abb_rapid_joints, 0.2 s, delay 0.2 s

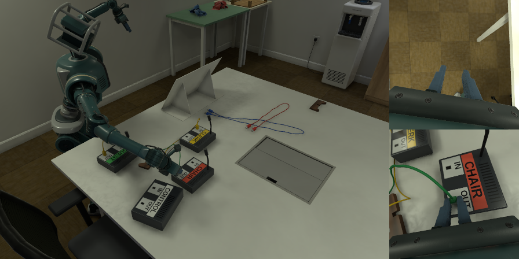R joints 94 81 -110 41 -38 74 95, 433 -667 67, 50 36 -79, 57 -82 -1, 14. L joints 39 118 -11 100 110 -91 21, 328 533 346, 39 14 -91, 33 -94 0, 35. Torso joints 255. Base. Camera 275 -1583 983, 20 78 -60, 97 -25 0
T_ROB_R: MoveAbsJ [94.3,80.8,-110.5,40.7,-38.3,74.1,95.0], vmax, fine, tool0;
T_ROB_R: g_MoveTo 13.8;
T_ROB_L: MoveAbsJ [38.8,118.3,-11.5,99.7,110.0,-91.2,21.1], vmax, fine, tool0;
T_ROB_L: g_MoveTo 34.8;
Set_torso [255.3];
Set_base [0.0,0.0,0.0];

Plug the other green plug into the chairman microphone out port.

T_ROB_R: MoveAbsJ [94.4,80.7,-110.4,40.7,-38.6,74.2,95.2], vmax, fine, tool0;
T_ROB_R: g_MoveTo 28.8;
